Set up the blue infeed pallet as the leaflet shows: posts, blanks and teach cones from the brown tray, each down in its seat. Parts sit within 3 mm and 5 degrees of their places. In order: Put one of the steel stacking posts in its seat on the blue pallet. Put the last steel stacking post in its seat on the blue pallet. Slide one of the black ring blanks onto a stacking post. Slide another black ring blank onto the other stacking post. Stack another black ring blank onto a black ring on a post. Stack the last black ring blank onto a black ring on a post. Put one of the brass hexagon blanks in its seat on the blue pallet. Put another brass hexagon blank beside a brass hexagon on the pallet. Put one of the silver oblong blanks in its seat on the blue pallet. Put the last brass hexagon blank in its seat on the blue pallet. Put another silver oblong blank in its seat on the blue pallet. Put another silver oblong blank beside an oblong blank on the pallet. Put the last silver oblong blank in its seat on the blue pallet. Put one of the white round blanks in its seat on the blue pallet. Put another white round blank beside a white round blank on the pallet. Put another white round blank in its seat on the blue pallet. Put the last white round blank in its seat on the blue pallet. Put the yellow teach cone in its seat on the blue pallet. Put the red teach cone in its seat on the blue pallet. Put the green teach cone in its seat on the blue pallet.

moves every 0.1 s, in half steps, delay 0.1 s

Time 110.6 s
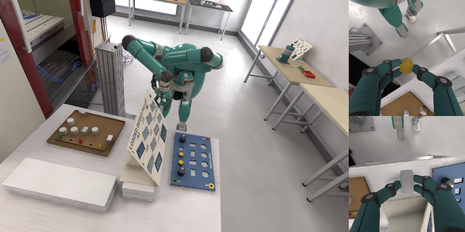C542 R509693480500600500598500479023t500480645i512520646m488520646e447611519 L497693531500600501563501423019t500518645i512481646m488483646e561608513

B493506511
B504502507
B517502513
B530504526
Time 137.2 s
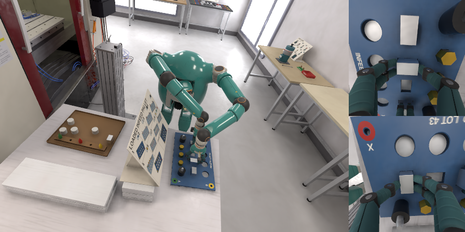C542 R567731442501600499493499400025t500478645i512521646m488521646e509637477 L566731407502600499400502508041t500531645i512472646m488472646e619649452

R500464500t500497500i500503500m500503500 L499464498t500504500i500496500m500496500
R498434501501498502500 L500434496499500503500
R492412505t500498500i500502500m500502500e484440505 L497414492t500499500i500499500m500499500
R473408513501492502500m500502500e464424506 L485418472502500503500
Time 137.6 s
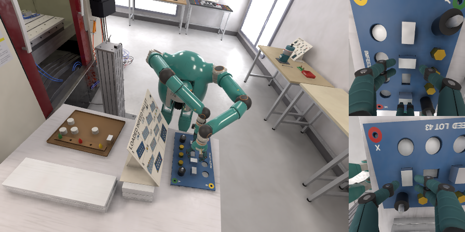C542 R567721442500600499494499400031t500475645i512524646m488524646e508633477 L566720406501600499400501508049t500535645i512469647m488469646e620645453

R451418527503486501500t500499500i500501500e442422506 L473438451
R431438537503480501500t500499500 L471468450
R418450542503476501500 L478486462
R412460548503474501500 L490500480
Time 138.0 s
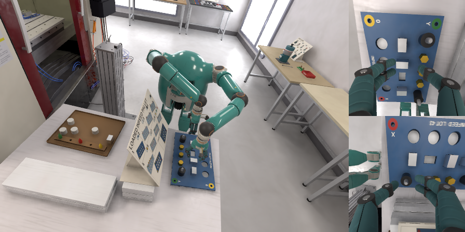C542 R555704449500600500506500400034t500474645i512525646m488525646e496616479 L561709398500600500400500508046t500532645i512469647m488469646e613640451

R411460549500474500500i500501500e408448523
R411462549501474502500e409452529
R411462547503474501500e410460533
R411464547503474501500
